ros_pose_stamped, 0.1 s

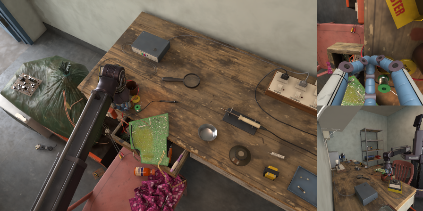R 490 752 23, -8 -8 -99, 95 29 -10, 0, tips 0 -6 148, 7 3 147, -8 5 148. Camera 631 169 1059, 2 47 -88, 97 -22 -10
pose: {position: {x: 0.4902, y: 0.7522, z: 0.0229}, orientation: {x: -0.594, y: -0.802, z: 0.057, w: 0.008}}
gripper: {position: 0.0000}
thumb: {thumb_x: 0.0000, thumb_y: -0.0062, thumb_z: 0.1485}
index: {index_x: 0.0066, index_y: 0.0032, index_z: 0.1466}
middle: {middle_x: -0.0078, middle_y: 0.0049, middle_z: 0.1481}

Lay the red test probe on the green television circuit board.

pose: {position: {x: 0.4902, y: 0.7523, z: 0.0227}, orientation: {x: -0.594, y: -0.802, z: 0.057, w: 0.008}}
thumb: {thumb_x: 0.0000, thumb_y: 0.0028, thumb_z: 0.1425}
index: {index_x: -0.0024, index_y: -0.0008, index_z: 0.1416}
middle: {middle_x: 0.0042, middle_y: -0.0021, middle_z: 0.1411}
